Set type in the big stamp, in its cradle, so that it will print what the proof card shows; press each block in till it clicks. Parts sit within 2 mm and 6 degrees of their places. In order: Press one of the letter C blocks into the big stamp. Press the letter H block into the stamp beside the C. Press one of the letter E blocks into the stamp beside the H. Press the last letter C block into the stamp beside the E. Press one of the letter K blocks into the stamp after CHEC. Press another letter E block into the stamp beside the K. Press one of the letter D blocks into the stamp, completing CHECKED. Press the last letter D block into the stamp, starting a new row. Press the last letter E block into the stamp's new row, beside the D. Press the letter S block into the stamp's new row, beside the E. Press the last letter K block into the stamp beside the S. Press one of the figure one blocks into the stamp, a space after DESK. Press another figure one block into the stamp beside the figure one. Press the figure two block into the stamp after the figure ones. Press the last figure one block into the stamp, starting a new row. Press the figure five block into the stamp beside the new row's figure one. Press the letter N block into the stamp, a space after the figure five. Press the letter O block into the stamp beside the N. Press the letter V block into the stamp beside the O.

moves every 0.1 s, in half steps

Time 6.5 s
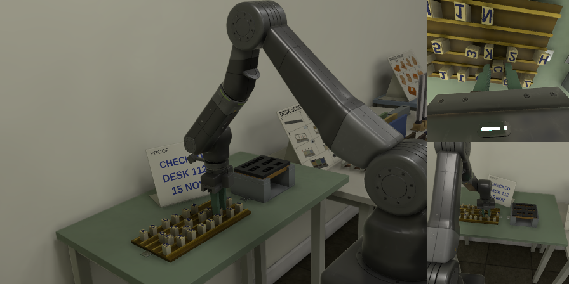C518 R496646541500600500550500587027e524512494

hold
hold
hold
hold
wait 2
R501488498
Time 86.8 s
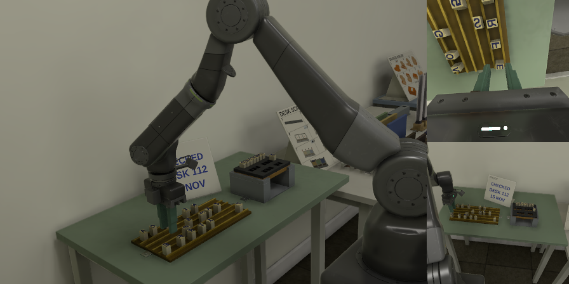C518 R463636496500600500569500427027e513506463

R487532478
R496524492
R501512498
R503502500500502500500
hold
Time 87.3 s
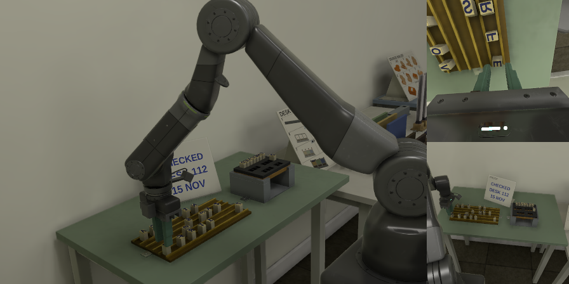C518 R461641493500600500568500427027e509510462

hold
hold
hold
R503498503
R505500504
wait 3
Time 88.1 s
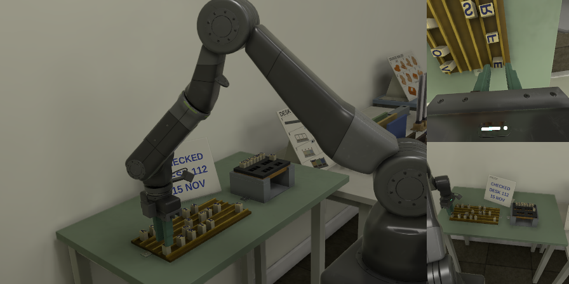C518 R462642494500600500568500427027e509510462

R503508500500502500500
R503520500
R503520500500502500500
R503512500
R503506500
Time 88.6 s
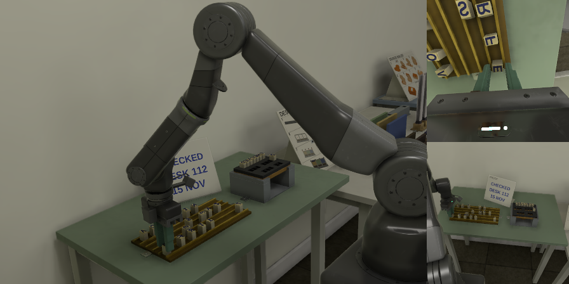C518 R462646494500600500567500426027e507512463

hold
hold
hold
R503498500502500501473
hold
hold
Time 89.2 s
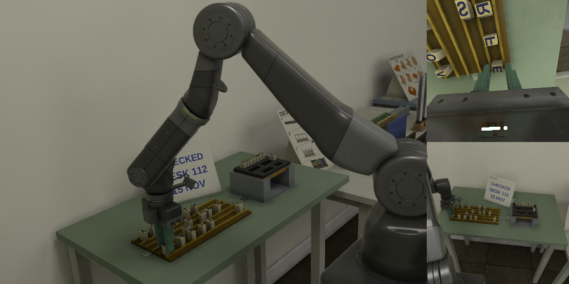C518 R462646494500600501567500426025e507512463

hold
hold
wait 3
R503488500
R503476500
R503456503
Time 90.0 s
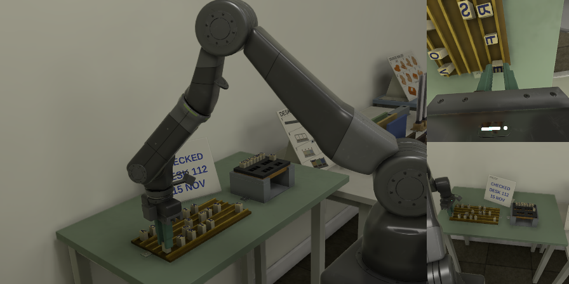C518 R462643494500600501567500426019e508511462

R506438508
R521426525
R538424548
R556430573498498499500
R566440589
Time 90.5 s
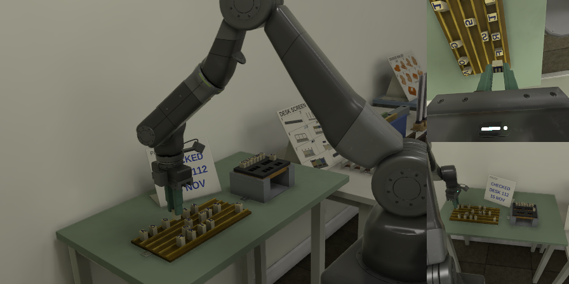C518 R471624506500600500568500426019e520500465

R573452597500498500500
R576462600500496500500
R577470601
R576472603500498500500
R579478602503498500500
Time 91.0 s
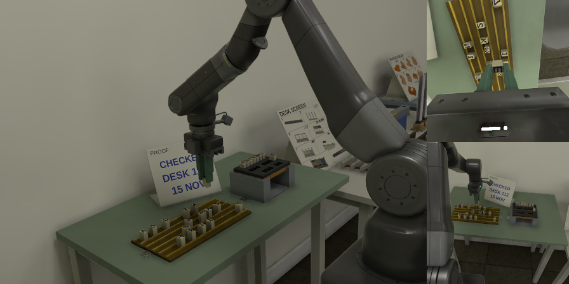C518 R490615533499600499569500428019e533496478

R579482602503496500500
R577486604501496498500
R577488604
R577492604500498500500
R579494602500496500500
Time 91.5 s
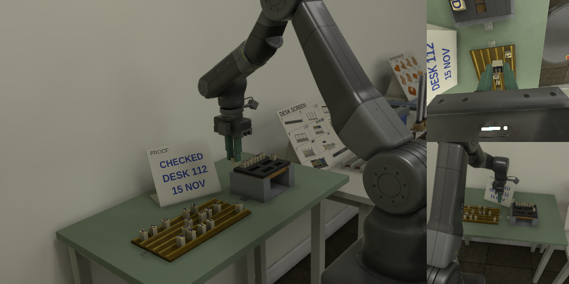C518 R511612561500600499571500430019e543498492

R579498602
R577500604503496500500
R577504604
R576510600501498498500
R568516590500498500500
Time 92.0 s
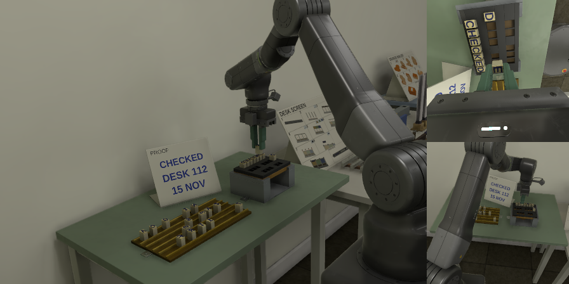C518 R532614589500600500573500432019e551508509

R558520577500496500500
R543524554
R527528533
R513528513
R503522503
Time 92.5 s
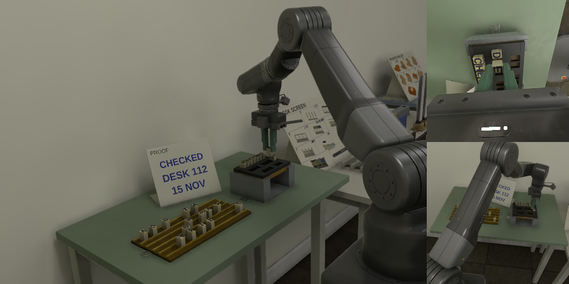C518 R540621600500600499574500433019e554517520

R500512497
hold
hold
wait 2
R498498496
hold
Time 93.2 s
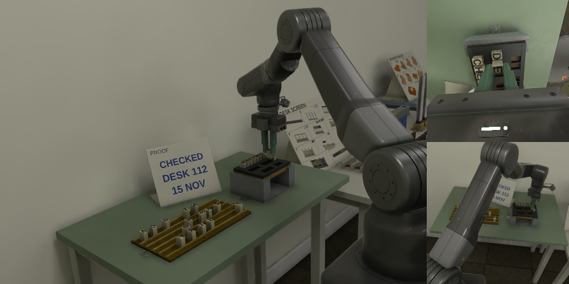C518 R540623600500600500574500433019e554518520

hold
hold
R500506497
R500514497
R500516497
R500510497
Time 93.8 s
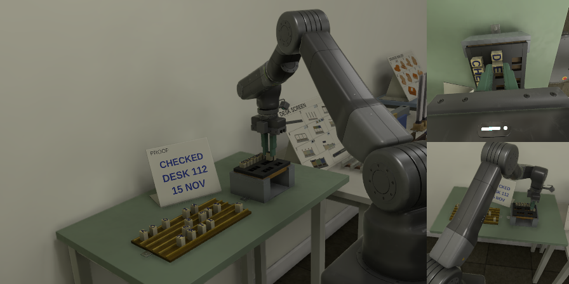C518 R539625600500600500574500433019e554519521

R500508497
R500508497
R500514497
R500516497
R500516497
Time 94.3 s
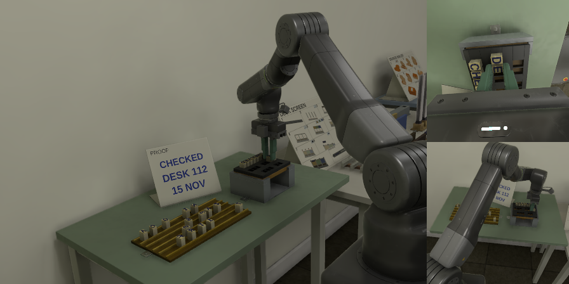C518 R540628600500600500574500433019e553521522

R500516497
hold
hold
R500508497500500500510
R500500497500500500508
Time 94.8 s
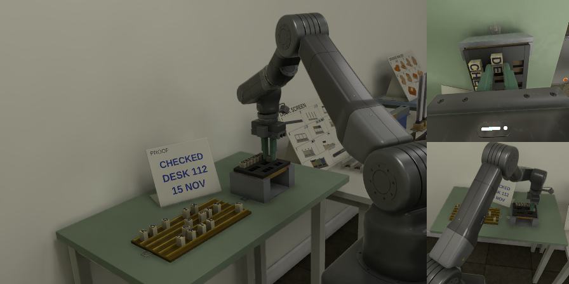C518 R540628600500600500575499433019e553521522

hold
hold
hold
R501494496502500501500
hold
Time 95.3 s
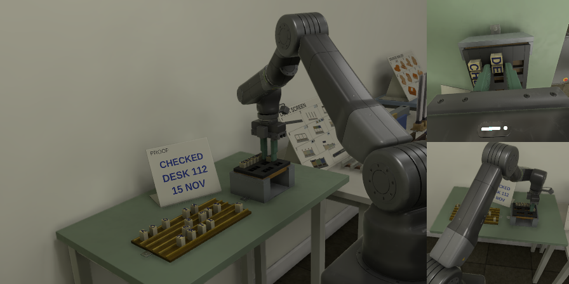C518 R539628600500600500575500433027e553521522

hold
hold
R500488497
R498476496
R495458491
R485448480
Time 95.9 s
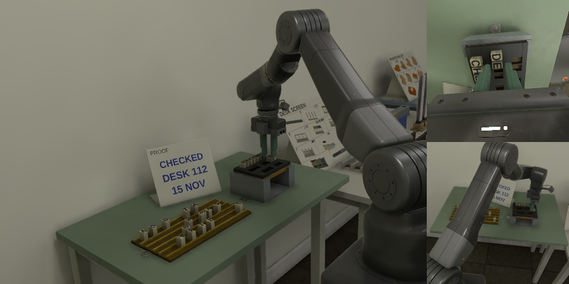C518 R539624599500600500575500433027e554518520

R469444459500492500500
R452452436500484500500
R434464416500472500500
R425480406500460500500
R420494399500454500500
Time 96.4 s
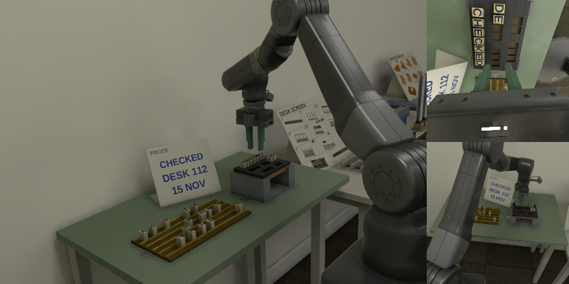C518 R525614582500600500586500449027e549506506

R421504398500450500500
R421512398500450500500
R422518401500450500500
R422524401498450499500
R423526402499450502500
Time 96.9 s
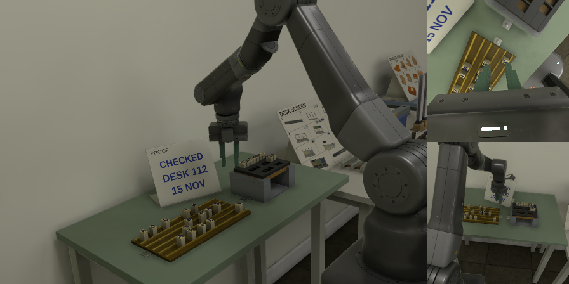C518 R504617556501600500600499493027e539500492

R425530403499450502500
R425534403500450500500
R425540403500450500500
R428542406499450502500
R434546414499452502500
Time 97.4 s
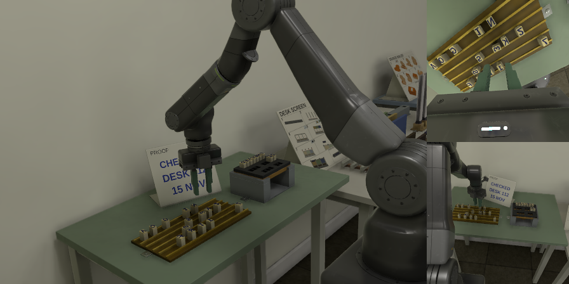C518 R484627530500600500592500539027e526502481

R441548424500452500500
R455548442500454500500
R471546460499458502500
R485536480499468502500
R495524493500480500500
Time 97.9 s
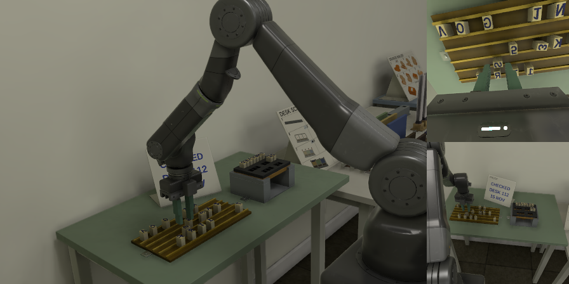C518 R473640517500600500570500571027e515509476

R501512498500490500500
hold
hold
hold
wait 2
R503498503
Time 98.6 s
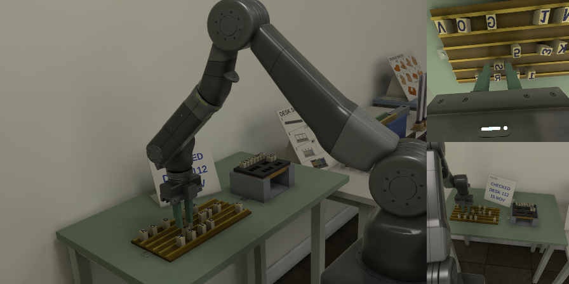C518 R473641516500600500567500574027e514510476

hold
hold
hold
R503510500500502500500
R503522500
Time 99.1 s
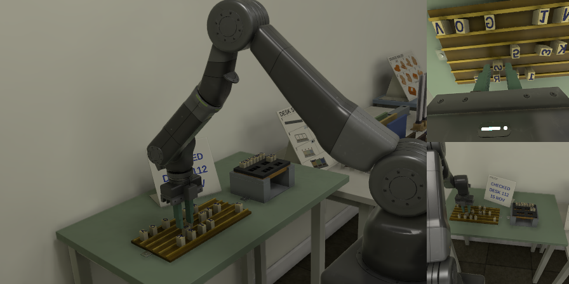C518 R473643517500600500568500574027e514511477

R501522498
R501514498
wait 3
R503498500500500500473
hold
hold
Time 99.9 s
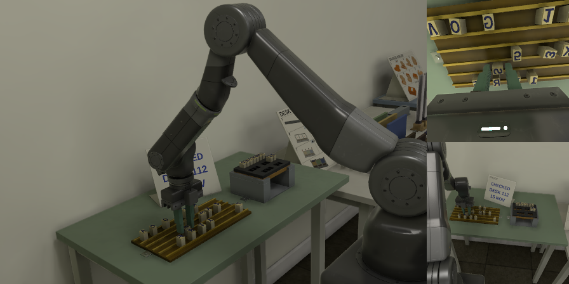C518 R473646517500600500568500574027e512513478

hold
hold
hold
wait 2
R500490500
R500476500
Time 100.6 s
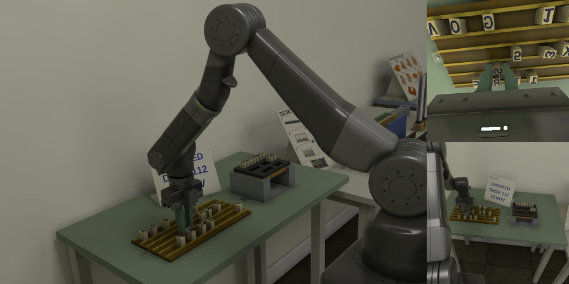C518 R473645517500600500568500574019e513513478

R503454500
R509438505
R520424522500492500500
R537420544500482500500
R554424566500466500500
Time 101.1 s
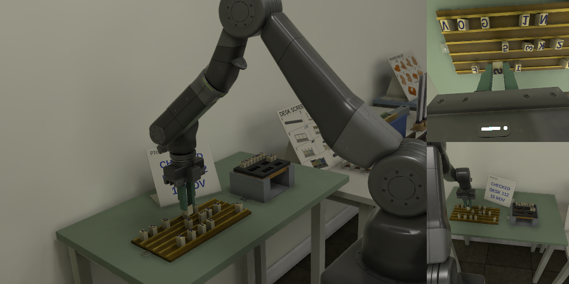C518 R477629522500600500563500578019e522503476

R568434580500454500500
R575448591500448500500
R580460595500444500500
R580468598500442500500
R581474599501442498500
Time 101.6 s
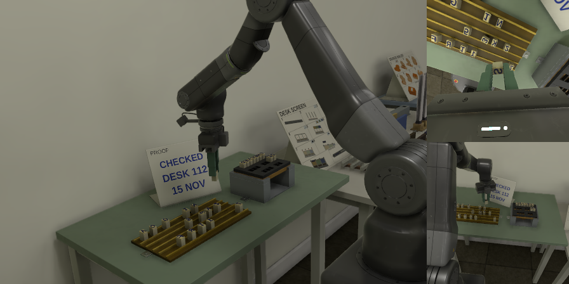C518 R496616546499600499520501598019e536498486

R581480599501442498500
R581486599501442498500
R581490599502442501500
R583496598502442501500
R583500598501442498500
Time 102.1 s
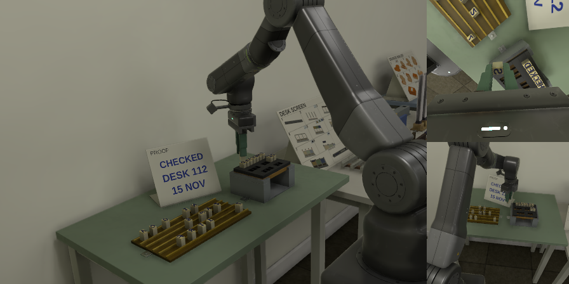C518 R515612570499600499473500596019e546502501

R580506598501442498500
R572514589502446501500
R562520575502452501500
R544526553503464500500
R530532533501476498500
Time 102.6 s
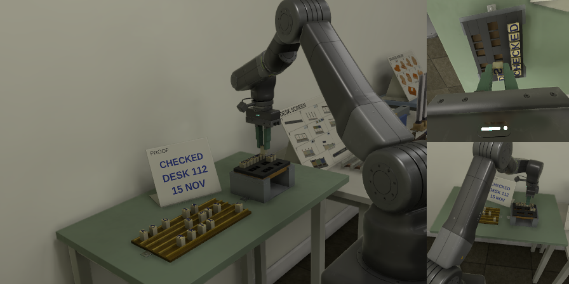C518 R535617595499600500429500571019e553513515

R514530514501488498500
R505524504
R498512496
R498502496
hold
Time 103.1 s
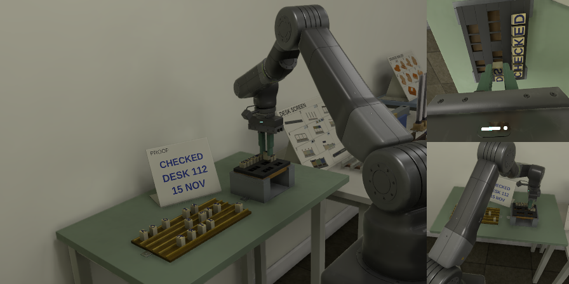C518 R537623597500600500426500567019e553516518

hold
hold
hold
R498498496
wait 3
R500506497
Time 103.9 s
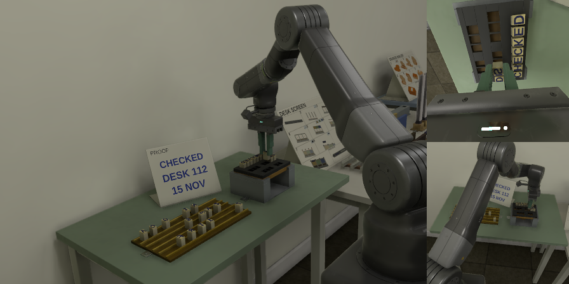C518 R537623597500600500426500567019e552516518

R500514497500498500500
R500516497
R500510497
R500508497
R500508497
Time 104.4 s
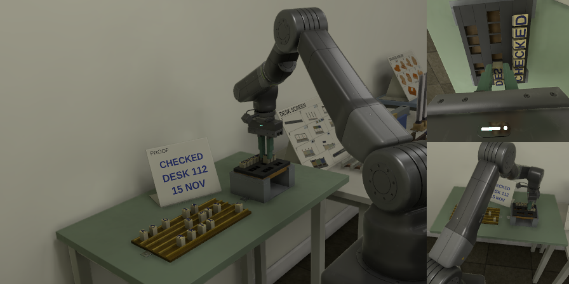C518 R537626597500600500425500566019e552518519

R500514497
R500514497
R500516497
R500516497
R500518497
